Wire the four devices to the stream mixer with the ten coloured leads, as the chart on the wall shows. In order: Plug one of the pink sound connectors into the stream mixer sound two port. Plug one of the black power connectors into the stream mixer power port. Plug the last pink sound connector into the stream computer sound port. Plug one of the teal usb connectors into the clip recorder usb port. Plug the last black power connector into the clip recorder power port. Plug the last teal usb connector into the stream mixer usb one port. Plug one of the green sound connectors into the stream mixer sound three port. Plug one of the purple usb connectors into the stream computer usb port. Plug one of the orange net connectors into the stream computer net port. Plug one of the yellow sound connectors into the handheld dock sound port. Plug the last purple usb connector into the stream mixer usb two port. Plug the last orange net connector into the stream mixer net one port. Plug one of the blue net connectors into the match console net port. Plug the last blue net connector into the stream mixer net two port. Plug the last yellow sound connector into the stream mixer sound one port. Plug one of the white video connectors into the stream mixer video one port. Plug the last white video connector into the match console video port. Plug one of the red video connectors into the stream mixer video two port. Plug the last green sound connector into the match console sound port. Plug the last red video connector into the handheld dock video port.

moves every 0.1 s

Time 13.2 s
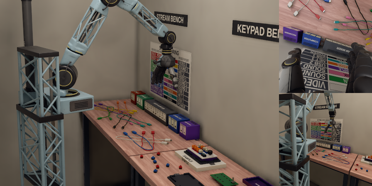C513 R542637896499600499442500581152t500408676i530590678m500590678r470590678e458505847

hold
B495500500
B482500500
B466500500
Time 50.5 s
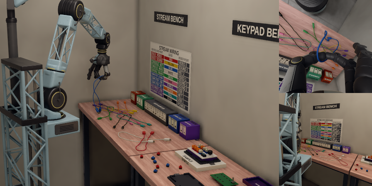C513 R439645962496600503429495570000t500491658i530595676m500507661r470594676e406526861

R500492499
R500485499
R500479498
R500478498
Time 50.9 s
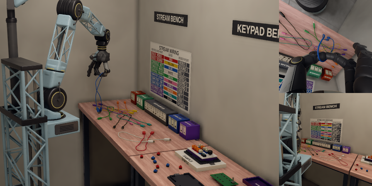C513 R439638962496600504429495570000t500491658i530595676m500507661r470594676e404525859

R500477498500501500500
R501478497500503500500
R502483493500505500500
R503490490500507500500
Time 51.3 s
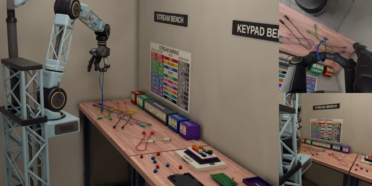C513 R439631960496600504433495574000t500491658i530595676m500507661r470594676e402524856

R503495488500510500500
R504498487500511500500
R504501487500511500500
R504502488500511500500
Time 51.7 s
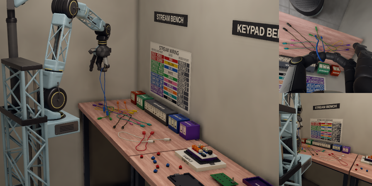C513 R441630955497600505445494583000t500491658i530595676m500507661r470594676e399522852

R503505490499509500500
R502507494499507500500
R501509497500506500500
R500509498500505500500
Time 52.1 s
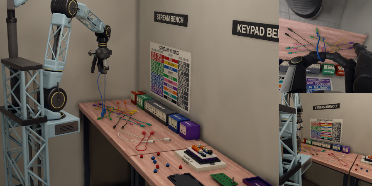C513 R441633953498600505454495589000t500491658i530595676m500507661r470594676e398522851

R500509499500504500500
R501508500500503500500
R500505500500502500500
R500501499
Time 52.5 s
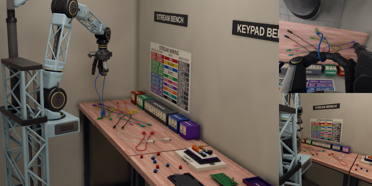C513 R442636952498600505458495590000t500491658i530595676m500507661r470594676e399522851

hold
hold
R500500500
hold
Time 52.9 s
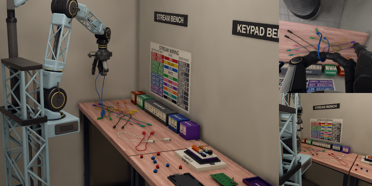C513 R442636952498600505458495590000t500491658i530595676m500507661r470594676e399522851

hold
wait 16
R500500500500501500500
R500499501500505500500
R499498502500509500500
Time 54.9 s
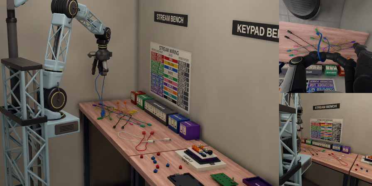C513 R442636952498600505460495592000t500491658i530595676m500507661r470594676e399522851

R499497503500511500500
R499496503500511500500
R500496502500511500500
R500496502500512500500
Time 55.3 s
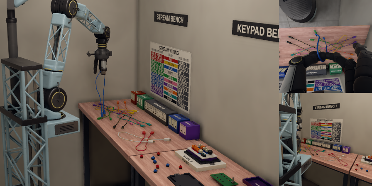C513 R441635954499600505473495596000t500491658i530595676m500507661r470594676e398522852

R500497503500512500500
R499497503500512501500
R499497502500511501500
R499497502500511500500
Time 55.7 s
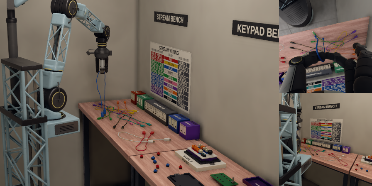C513 R441633955499600505492495600000t500491658i530595676m500507661r470594676e398522852

R499497503500512500500
R499499504500512500500
R498505506500510500500
R496510508500508500500
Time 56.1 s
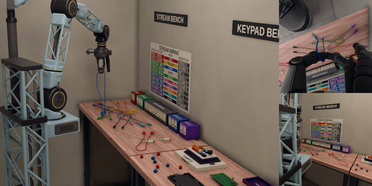C513 R441633957500600505508495600000t500491658i530595676m500507661r470594676e398523853

R495513509500507500500
R495513510
R493515514501500500500
R490517519500497500500
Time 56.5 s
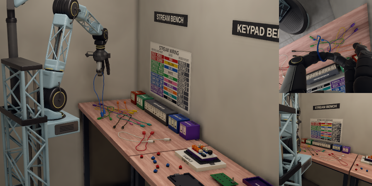C513 R438639961501600505514495599000t500491658i530595676m500507661r470594676e400524858

R487519524500493500500
R484521528500490500500
R483522530501489500500
R483522531501489500500e505513528
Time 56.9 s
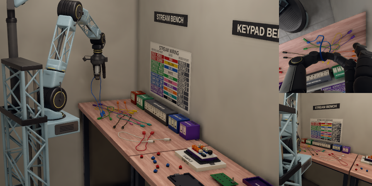C513 R432648972500600505502495600000t500491658i530595676m500507661r470594676e404528868

R484523530501489500500e505514529
R484525529500489500500
R485525528501489500500
R485526528501489500500
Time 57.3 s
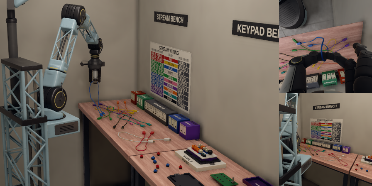C513 R426658985499600504486495599000t500491658i530595676m500507661r470594676e407534880

R485526528501489500500
R486527528501489500500
R487528527501489500500
R486528527501489500500
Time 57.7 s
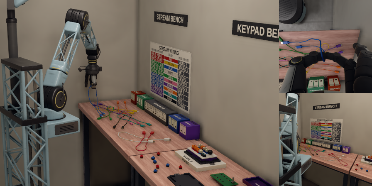C513 R420669996498600505470495595000t500491658i530595676m500507661r470594676e410542893

R487529526500489500500
R488529524500489500500
R489529522501489500500
R490528520501490500500
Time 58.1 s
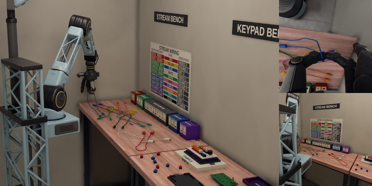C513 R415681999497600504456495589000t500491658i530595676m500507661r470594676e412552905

R492529517501491500500
R493528516501491500500
R494524513501492499500
R495517509501495500500t500516489
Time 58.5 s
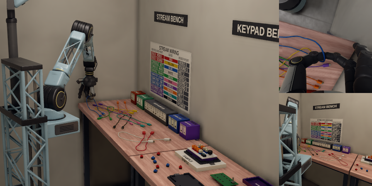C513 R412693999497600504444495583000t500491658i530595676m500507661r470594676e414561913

R498509503501498500500t500507494i500508496m500483486r500508496
R501503499t500490499i500517491m500507496r500517491
R502499497t500480501i500522487m500523498r500525485
R501499496t500479502i500522485m500525500r500517489
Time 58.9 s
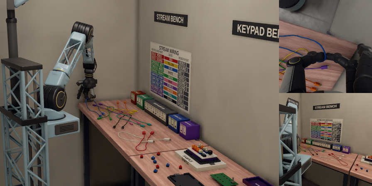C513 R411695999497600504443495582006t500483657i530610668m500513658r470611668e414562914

R502500496t500481503i500515489m500520502r500514489
R501500497i500508493
R501500497t500494501
R501500497i500502498
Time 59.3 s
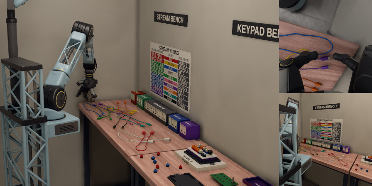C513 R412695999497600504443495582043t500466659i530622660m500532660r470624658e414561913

R501500496t500499499i500504496
R501500496
R501500497
R501500497
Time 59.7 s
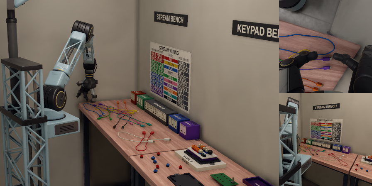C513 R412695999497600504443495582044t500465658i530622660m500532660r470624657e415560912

Ri500503497
hold
hold
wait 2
R503494495499500499500t500505500m500496500
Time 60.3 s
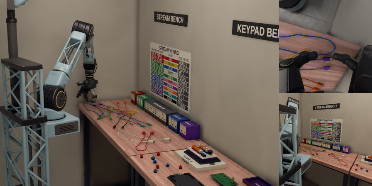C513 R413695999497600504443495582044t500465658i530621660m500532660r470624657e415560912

R507487488498500498500t500507500m500495500
R513483476497501498500m500495500
R519485465497502498500t500505500m500495500
R525491456498504499500t500503498i500503498m500494497r500498501
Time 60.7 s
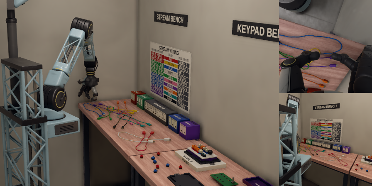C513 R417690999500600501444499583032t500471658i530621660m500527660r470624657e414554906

R527495451499505499500t500499500i500504497m500499500r500501500
R528499449499506500500m500499500
R528500449499506500500t500504498i500499500m500491497r500498502
R529500449499506500500t500501500i500501499m500500501r500501500
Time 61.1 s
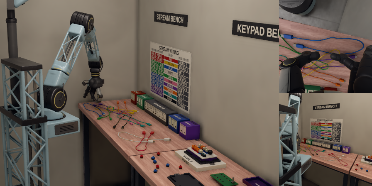C513 R428689981500600501451499587028t500472658i530623659m500523659r470624657e417545893

R528500449499505500500t500501500i500503497
R528500450499505500500
R528500450499506500500
R528500449499506500500
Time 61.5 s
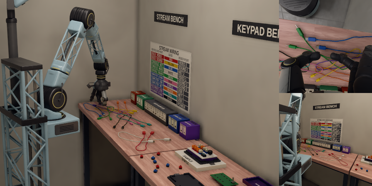C513 R440689960500600500458500591028t500473658i530622659m500524660r470625657e419538880

R528500449499506500500
R529500449499506500500
R529500449499505500500
R528500449499505500500
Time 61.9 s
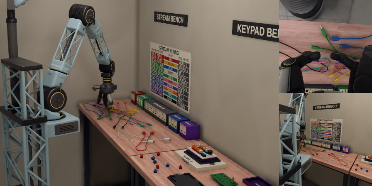C513 R451689939500600500465500594028t500473658i530622659m500525660r470625657e420533868

R528500449500506500500
R528500449500506500500
R529499449499506500500
R528500449499506500500
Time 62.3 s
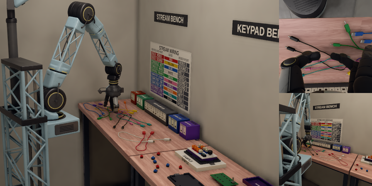C513 R463689918500600501473499596028t500473658i530622659m500525660r470625657e421530857

R528500450499506499500
R528500449499505499500
R529500449499505500500
R529500449499506500500
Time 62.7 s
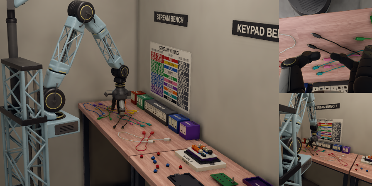C513 R474689897500600500480500598028t500473658i530622659m500525660r470625657e422528848

R528500449500506500500
R528500449500506499500
R528500449499506500500
R528500450499506500500
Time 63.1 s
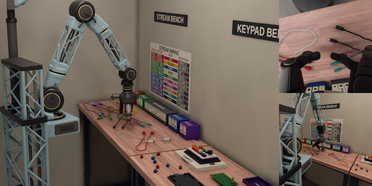C513 R485689876500600501489499599028t500473658i530622659m500525660r470625657e424527840

R528500450499505500500
R529500448499505499500
R529500449499506499500
R528500449499506500500
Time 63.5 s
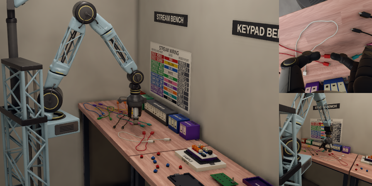C513 R497689854500600500497500600028t500473658i530622659m500525660r470625657e428528833

R528500449499506500500
R528502449500505499500
R527505451500505499500
R523511457499504500500
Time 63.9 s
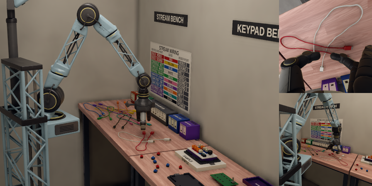C513 R508690833500600501504499600028t500473658i530622659m500525660r470625657e434531825

R519518466499503500500
R513519478
R507515487
R503508495
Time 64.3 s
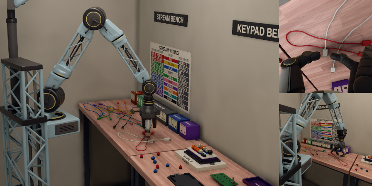C513 R514697823499600500507500600028t500473658i530622659m500525660r470625657e443535821

hold
hold
hold
hold
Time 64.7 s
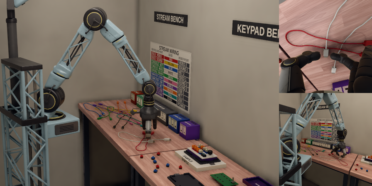C513 R514697822500600500507500600028t500473658i530622659m500525660r470625657e443536821

R503505501501500500500t500501500m500499500
R506510501502500500500
R508514501503500499500
R506513501
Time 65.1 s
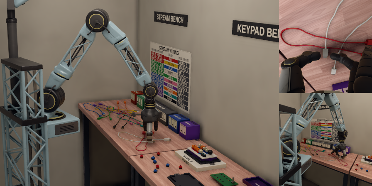C513 R516701823500600502507498600027t500474658i530622659m500524660r470625657e447538820

R503511501
R501510501
R500506500
hold
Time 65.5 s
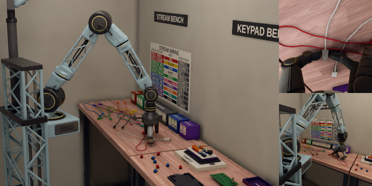C513 R517705823501600503507497600026t500474658i530622659m500524660r470625657e450540819

hold
R500500500t500501500i500503497m500498500
Rt500504500m500495500
Rm500495500
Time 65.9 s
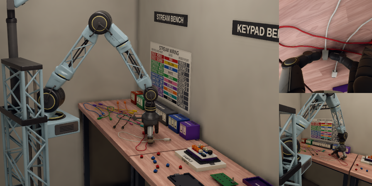C513 R517705823501600503507497600022t500476658i530622660m500521660r470625657e450540819

Rt500504500i500503497m500495500
Rt500504500m500495500
Rm500495500
Rt500500499m500499500
Rt500501499i500503497m500496498r500498502
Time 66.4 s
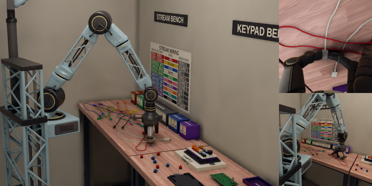C513 R517705823501600503507497600015t500478658i530621660m500517661r470625657e450540819

Rt500504497i500499501m500492495r500494505
Rt500506497i500495504m500489494r500493506
R499499500i500493506r500493506
R498494499t500507497i500492506m500490495r500492506
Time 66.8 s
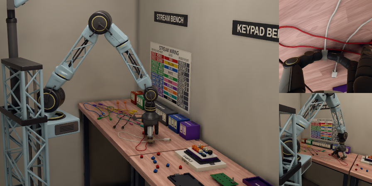C513 R516705823501600503507497600013t500479657i530615665m500515659r470618663e450540819

R496487498i500493505r500492506
R494482498i500495503r500492506
R493481498m500489495r500492505
R494483498
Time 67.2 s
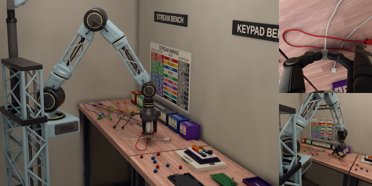C513 R514697822501600503507497600012t500479658i530604673m500514659r470607670e444536819

R495486498
Rt500508496i500505497r500495503
R499498500r500494503
hold
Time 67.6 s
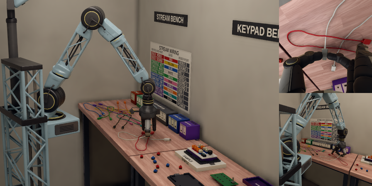C513 R513695822501600503507497600011t500479658i530606671m500514660r470601674e441534819

hold
Rr500497501
Rr500496501
hold
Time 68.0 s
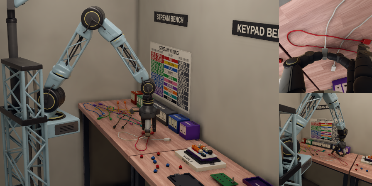C513 R513695822501600503507497600011t500480658i530608670m500514660r470596675e441534819

hold
R494499496501502501500
R488499492501505501500
R484500489501515501500
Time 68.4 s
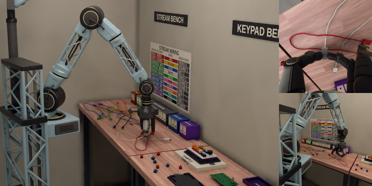C513 R510695820500600504512496599011t500480658i530608670m500514660r470595676e439534818

R484500490500526500500
R485500491500535500500
R485501491500538500500
R484508490500532501500
